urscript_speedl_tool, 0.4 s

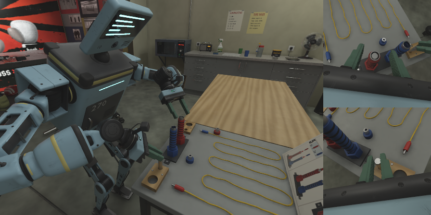R -5 415 431, 75 64 15, 19 1 -98, 15. L 91 331 601, 42 65 -64, -84 2 -54, 56. Base. Camera 497, 0 45 89, 100 -1 0

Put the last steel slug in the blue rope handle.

speedl(in_tool([0.104, -0.014, -0.063, -0.03, 0.00, 0.03]), a=5) # right
rq_move(255) # right
speedl(in_tool([0.039, -0.034, -0.025, 0.11, -0.07, -0.27]), a=5) # left
rq_move(124) # left
set_base([0.000, 0.000, 0.000])
